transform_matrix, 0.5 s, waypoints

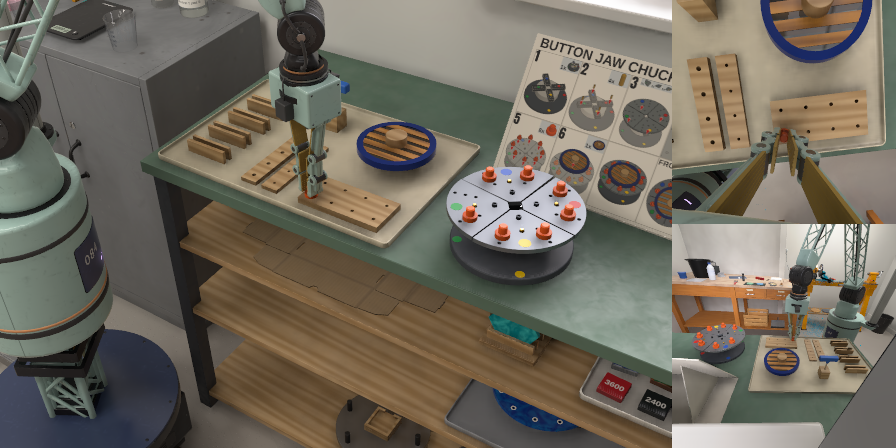R 609 49 54, -1 0 -100, 70 -72 0, 15. Base. Camera 778 -1314 1025, -7 78 -62, 100 6 -4
matrix: 0.715 0.699 -0.006 0.609 0.699 -0.715 -0.003 0.049 -0.007 -0.002 -1.000 0.054; gripper: 0.015
base: 0.000 0.000 0.000

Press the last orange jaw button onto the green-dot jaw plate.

matrix: 0.709 0.705 0.002 0.612 0.705 -0.709 -0.002 0.048 0.001 0.003 -1.000 0.073; gripper: 0.000
